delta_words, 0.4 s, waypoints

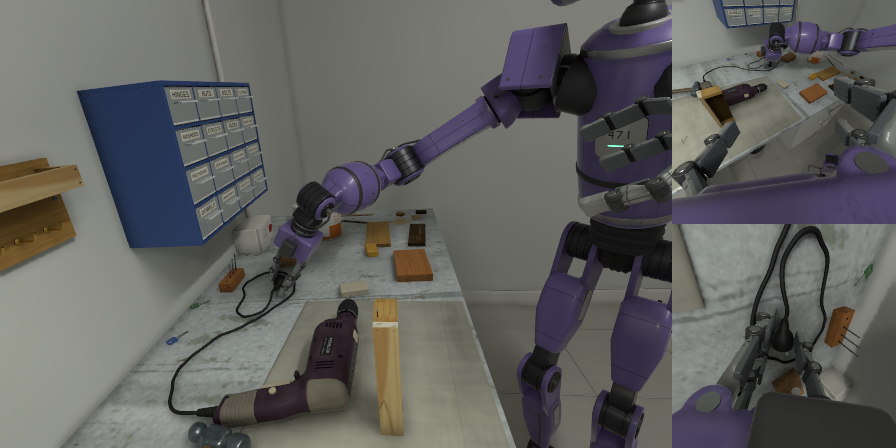R -188 433 803, -48 86 18, -79 -52 32, 34. L 311 134 443, -61 48 63, 56 -30 77, 128. Camera 1331, -4 35 94, 99 10 0

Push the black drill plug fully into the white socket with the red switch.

R left 2 down 4 away 1 tipaway 0 close 34 L right 0
